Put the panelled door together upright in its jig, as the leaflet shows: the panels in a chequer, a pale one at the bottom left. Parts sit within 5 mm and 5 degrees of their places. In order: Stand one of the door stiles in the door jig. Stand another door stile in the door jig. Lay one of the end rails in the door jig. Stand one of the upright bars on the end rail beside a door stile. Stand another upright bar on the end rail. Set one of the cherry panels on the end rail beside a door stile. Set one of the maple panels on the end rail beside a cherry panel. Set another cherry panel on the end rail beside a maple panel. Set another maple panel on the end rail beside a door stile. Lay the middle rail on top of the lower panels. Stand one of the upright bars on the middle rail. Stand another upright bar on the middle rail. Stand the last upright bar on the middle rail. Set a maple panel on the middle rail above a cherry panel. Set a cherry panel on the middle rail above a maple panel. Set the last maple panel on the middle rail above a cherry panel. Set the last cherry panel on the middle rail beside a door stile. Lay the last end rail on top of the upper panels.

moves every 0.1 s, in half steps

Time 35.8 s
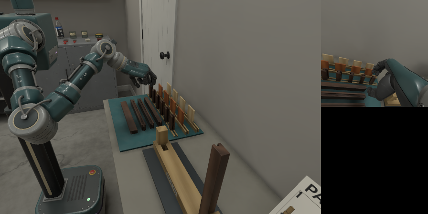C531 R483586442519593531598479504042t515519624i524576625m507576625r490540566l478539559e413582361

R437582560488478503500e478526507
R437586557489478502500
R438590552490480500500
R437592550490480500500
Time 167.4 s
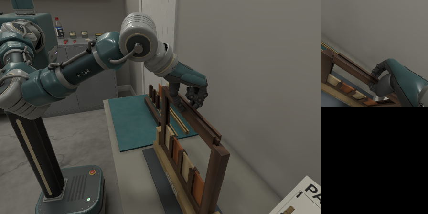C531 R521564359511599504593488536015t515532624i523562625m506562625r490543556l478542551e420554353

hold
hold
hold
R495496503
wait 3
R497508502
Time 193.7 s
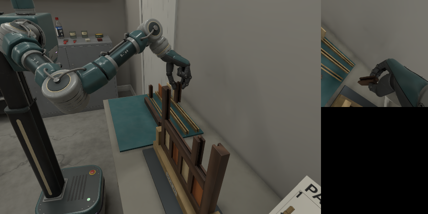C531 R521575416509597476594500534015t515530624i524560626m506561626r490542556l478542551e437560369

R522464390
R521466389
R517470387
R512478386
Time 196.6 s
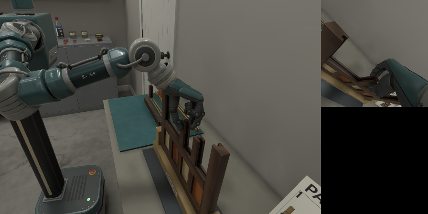C531 R521579359509596475594500533018t515529625i524561626m506562626r490542556l478542551e416552350

Rt500498500i500502500m500503500
Rt500495500i500507500m500507500r500500501l500499501
Rt500493500i499508500m500508500r500498503
Rt500496500r500499506l501498505
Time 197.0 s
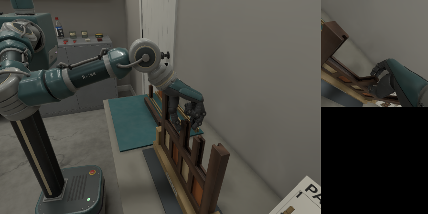C531 R521579359508597475594500533026t515525625i524566626m506567626r490542557l478541551e416552350

Rr500499504l501499504
Rr500500503l501498504
Rr500500502l501498503
Rr500500502
Rr500500502l500500502
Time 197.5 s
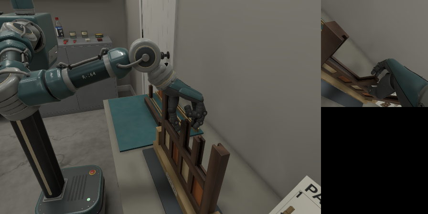C531 R521579359508597475594500533034t515522625i524571626m506571626r490540564l479538558e416552350

Rr500500502
Rr500500502
Rl500501501
Rr500500501
R497492502
R497480502
R496458508
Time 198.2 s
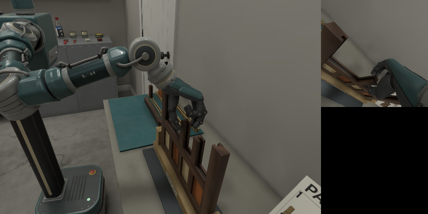C531 R521578359508597475595500533034t515522625i524571626m506571626r490540566l478539559e416552350

R495434518e516482506
R493428543501500502500e522486511
R491438572503500501500
R490454599
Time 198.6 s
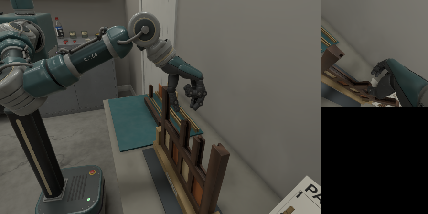C531 R520566364508597476595500533034t515522625i524571626m506571626r490540566l478539559e420549352

R488462610503500501500
R487468616
R484476618504500502500
R482484619
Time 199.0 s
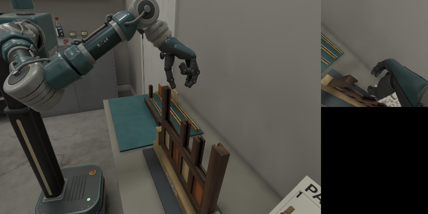C531 R518559388508597478595500533034t515522625i524571626m506571626r490540566l478539559e428550357

R479490618504500502500
R476500618504500502500
R474508617504500502500e534512535
R472518616504498502500e532512536
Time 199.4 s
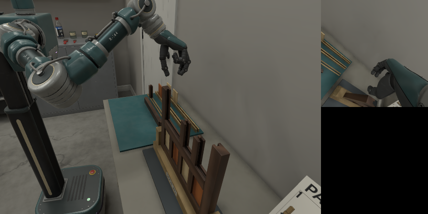C531 R514558409507598480595500533034t515522625i524571626m506571626r490540566l478539559e435552365

R471524614506498501500
R470532612
R470536612506500501500
R471538610
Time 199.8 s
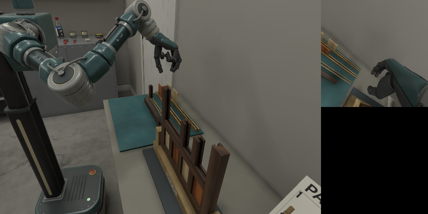C531 R508564431506598483594500533034t515522625i524571626m506571626r490540566l478539559e442556373

R471542610504500502500
R471544610504500502500
R471546610
R473548606503500501500
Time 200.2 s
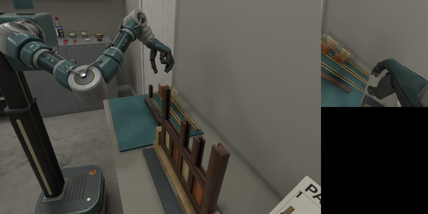C531 R502574456505599486594500533034t515522625i524571626m506571626r490540566l478539559e448562386

R473548606504498499500e519526560
R472552604
R473554603503500501500
R473556603504500502500
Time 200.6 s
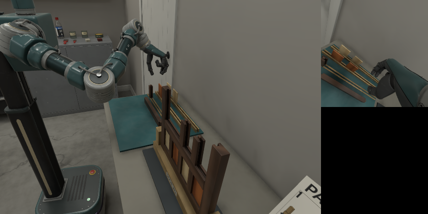C531 R498582474505599488594500534034t515522625i524571626m506571626r490540566l478539559e451568400

R476556603
R475556602503500501500
R475558602503500501500
R475558602
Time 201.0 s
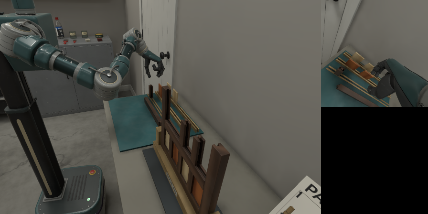C531 R492595497503599490594500534034t515522625i524571626m506571626r490540566l478539559e452574416

R475558602504500499500e493520578
R475560592
R480560574
R485556549
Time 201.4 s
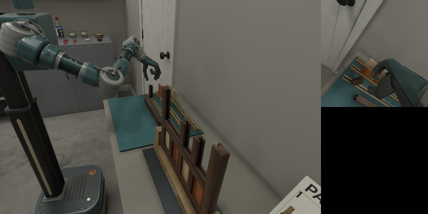C531 R488607515503600492594500533034t515522625i524571626m506571626r490540566l478539559e450579430

R492544524
R495528506
R498510501
hold
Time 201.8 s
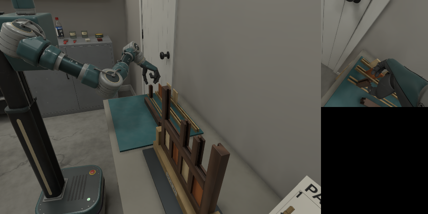C531 R487614518503600492594500534034t515522625i524571626m506571626r490540566l478539559e448581432

hold
R497500499
R497502499
R497510499
R498518501
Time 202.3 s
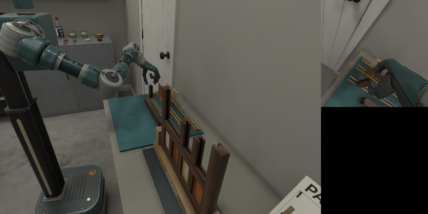C531 R487615518503600492594500534034t515522625i524571626m506571626r490540566l478539559e448582432

R497530499500498500500
R498534501
R497532499
R497524502
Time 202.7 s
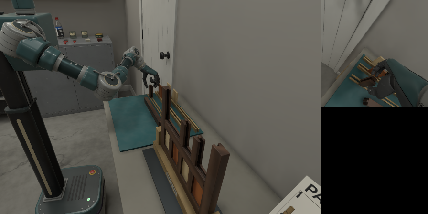C531 R487621518503600492594500534034t515522625i524571626m506571626r490540566l478539559e446584431

R496514501
R498504501
hold
hold
Rt500506500i500494500m500494500
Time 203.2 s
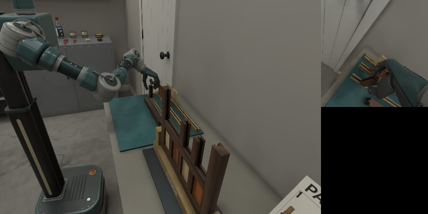C531 R487623518503600493594500534034t515522625i524571626m506571626r490540566l478539559e446585431

hold
Rt500506500i500494500m500494500
Rt500505500i500494500m500494500
Rt500505500i500494500m500494500
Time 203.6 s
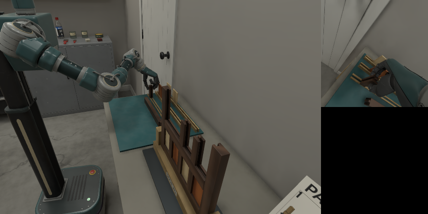C531 R487623518503600493594500534019t515529625i524563626m506564626r490540566l478539559e446585431

Rt500505500i500494500m500494500
Rt500504499i500498499m500498499
Rt501510497i499496498m500496497r500500498l501500499
Rt502516494i499494497m499494496r500500497l501500497
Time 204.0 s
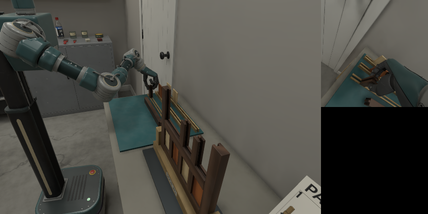C531 R487623518503600493594500534016t515530625i524561626m507562626r490540566l479539559e446585431

Rt502516495i499493498
R498492501i499492497m499492497r500500497l501500497
R498480501r500500497
R503464491l500500498e513482491
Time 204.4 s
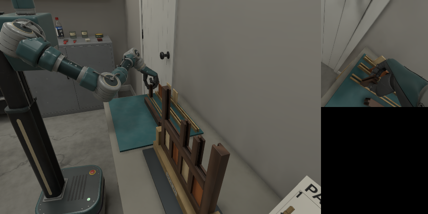C531 R487621518503600493594500534015t515531624i524561625m506561625r490540562l479539555e446585431

R510452472i498492498r500500497l500500498e517476476
R520446445e518476452
R531446421r500501497l500501498e515478434
R538448404e512478422
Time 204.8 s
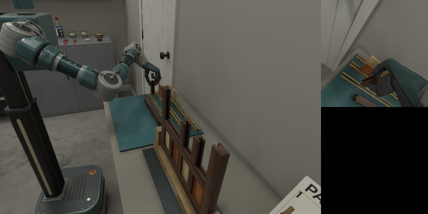C531 R491612508503600493594499534015t515531624i523561626m506561625r490540559l479540553e449580423

R541446400e507474418
R541446400t501515495m500493497r500501499l500501499e504472420
R540446402e500470422
R539448401e497470425
